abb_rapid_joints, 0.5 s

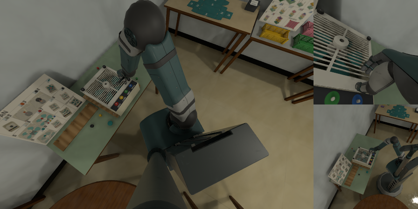R joints -23 30 126 -13 9, 510 217 892, -3 9 -100, 96 28 0, 33, tips 15 24 124, 24 71 126, 7 73 125. Torso joints 647. Base. Camera -8 152 1573, 34 -13 -93, -37 -93 0
MoveAbsJ [-23.4,30.1,125.6,-13.1,9.3], vmax, fine, tool0;
g_MoveTo 33.3;
Set_thumb [15.4,23.5,124.3];
Set_index [23.8,71.0,125.6];
Set_middle [6.6,72.6,125.1];
Set_torso [647.4];
Set_base [0.0,0.0,0.0];

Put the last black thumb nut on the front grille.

MoveAbsJ [-37.9,27.7,124.5,-9.5,6.8], vmax, fine, tool0;
g_MoveTo 32.7;
Set_thumb [15.1,23.1,124.6];
Set_index [23.7,70.8,125.5];
Set_middle [6.2,70.4,125.0];
Set_base [0.1,0.0,0.0];
